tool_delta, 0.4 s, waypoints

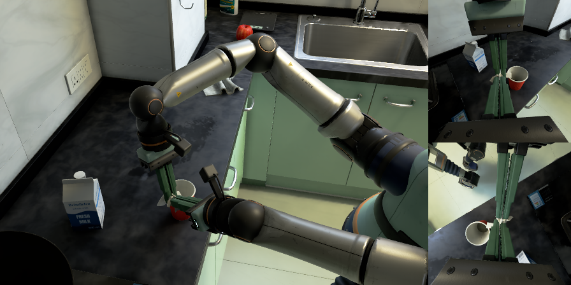R -94 641 590, 15 97 -17, -74 -1 -68, 2. L -76 628 566, -59 50 64, 73 -1 68, 2. Camera 782, 0 63 77, 100 0 0

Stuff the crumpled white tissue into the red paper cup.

R500500500500500500518 L500500500500500500498
